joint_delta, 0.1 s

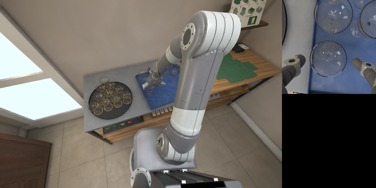R joints 10 25 12 124 -3 19 63, 561 34 138, 24 10 -96, 36 -93 0, 99, tips 0 -62 176, 30 125 157, 0 60 178, -30 123 158. Torso joints 862. Camera 9 153 859, 55 -3 -84, -5 -100 0

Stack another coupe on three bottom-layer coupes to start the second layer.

R495525494504507464508490t500507500i500501500m500493500r500502498
